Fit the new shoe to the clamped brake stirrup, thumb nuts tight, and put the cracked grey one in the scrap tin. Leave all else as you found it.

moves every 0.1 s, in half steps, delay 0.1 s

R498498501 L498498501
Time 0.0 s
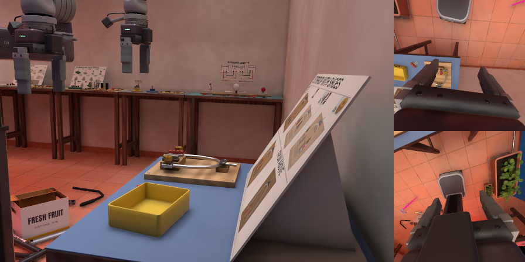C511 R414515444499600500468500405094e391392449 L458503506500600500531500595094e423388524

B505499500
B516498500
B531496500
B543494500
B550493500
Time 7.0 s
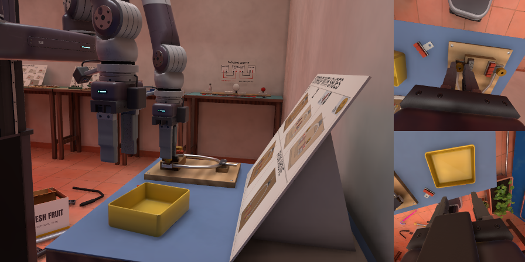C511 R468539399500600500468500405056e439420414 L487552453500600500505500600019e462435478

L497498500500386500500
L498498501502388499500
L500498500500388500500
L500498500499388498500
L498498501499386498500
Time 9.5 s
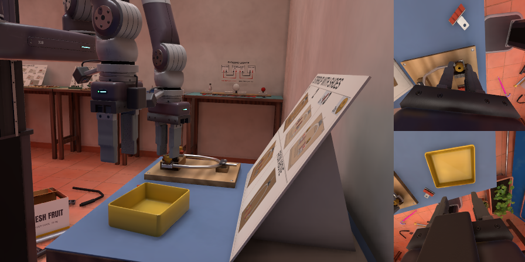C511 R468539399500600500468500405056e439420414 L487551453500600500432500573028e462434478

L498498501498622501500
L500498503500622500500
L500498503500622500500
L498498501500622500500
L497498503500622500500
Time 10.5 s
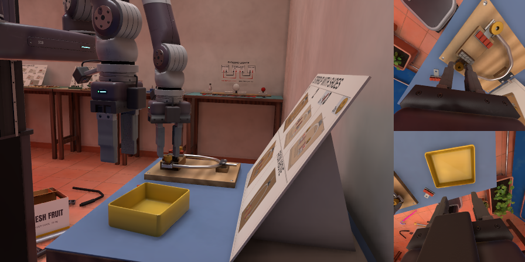C511 R468539399500600500468500405056e439420414 L487552453500600500600500509028e462434479

L498498501500622500500
L500498503500624500500
L500498503499624498500
L498498501497622500500
L498498501500622500500
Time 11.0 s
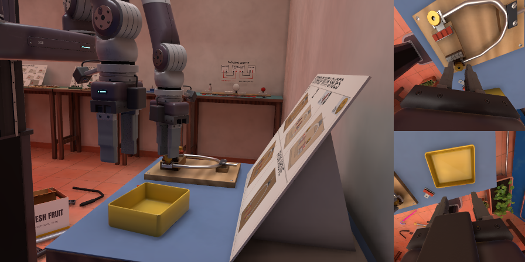C511 R468539399500600500468500405056e439420414 L487551453500600500551500414028e462434479

L498500501500622500500
L497502503500622500500
L498502504498624501500
L500500503498596501500
L500498503499548498500
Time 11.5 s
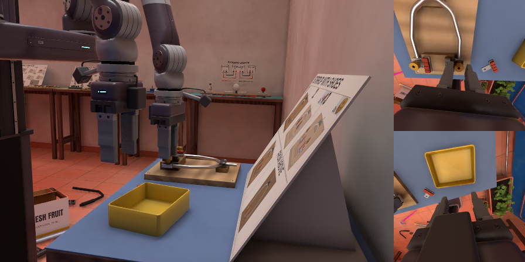C511 R468539399500600500468500405056e439420414 L487552453500600500451500413028e462435479

L498498501
L498498501500500500500
hold
hold
L498498504
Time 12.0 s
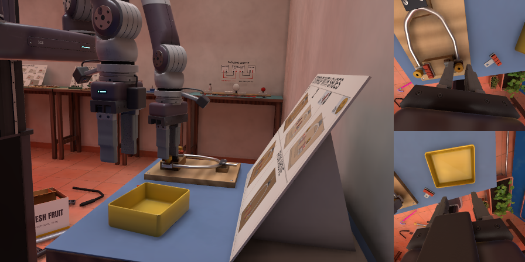C511 R468539399500600500468500405056e439420414 L487552453500600500447500415028e462435479

L498500504500500500472
hold
hold
hold
L498500501500492500500
L498500501500454500500
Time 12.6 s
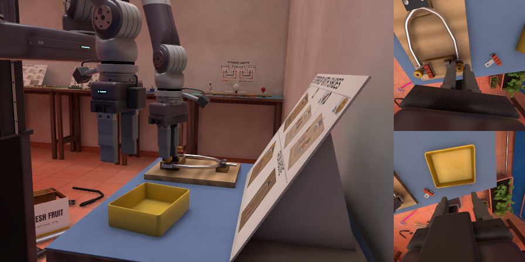C511 R468539399500600500468500405056e439420414 L487552453500600500447500415019e462435479

L498500501500412500500
L498500501499390498500
Re498502501 L498500501500386500500e506496495
L498498501500386500500
L498498501500386500500
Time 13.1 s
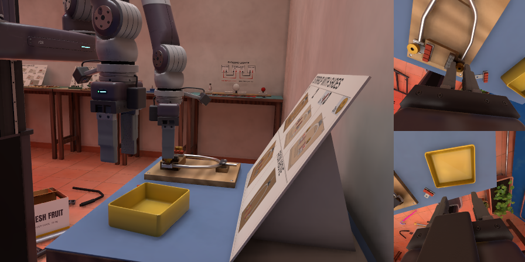C511 R468539399500600500468500405056e439420414 L487552453500600500527500404019e463434478

L498498501502386499500
L498498501502386499500
L498498501500386500500
L498498501498386501500
L498498501500386500500
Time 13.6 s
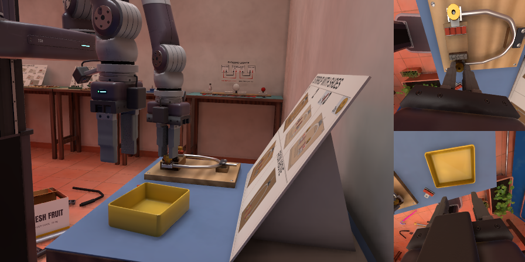C511 R468539399500600500468500405056e439420414 L487552454500600500597500474019e462434478

L498498501500386500500
L498498501500386500500
L498498501500386500500
L498498501500386500500
L498498501499386498500
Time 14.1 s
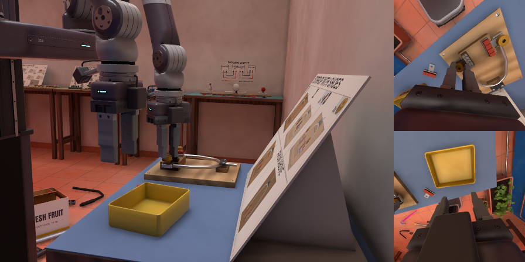C511 R468539399500600500468500405056e439420414 L487552453500600500572500570019e462434478

L498498501499386498500
L500498503500388500500
L500498503500388500500
L500498503500386500500
L500498503502386499500
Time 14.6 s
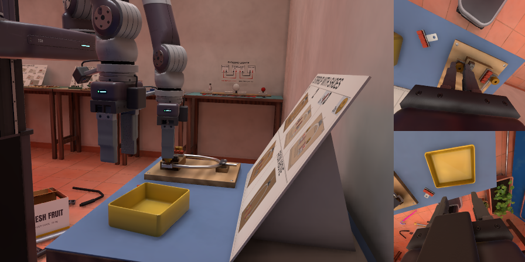C511 R468539398500600500468500405056e439420414 L487552453500600500477500597019e462434478

L500498503502386499500
L500498503502386499500
L500498503500386500500
L500498503500386500500
L500498503500386500500
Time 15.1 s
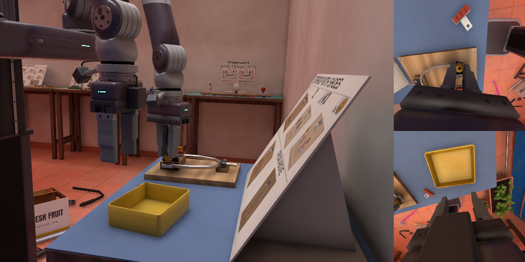C511 R468539398500600500468500405056e439420414 L487552453500600500404500530019e462434478

L500498503500386500500
L500498503500394500500
L500498503500432500500
L500498503500474500500
hold
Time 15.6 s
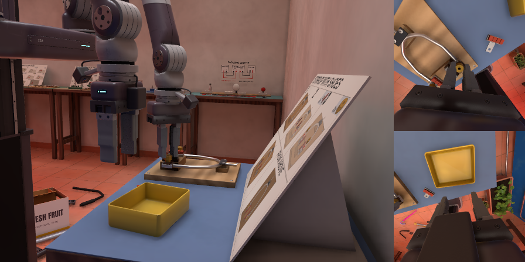C511 R468539399500600500468500405056e439420414 L487552453500600499413500451019e462434479

hold
L500498503500500500510
L500498503500500500509
hold
hold
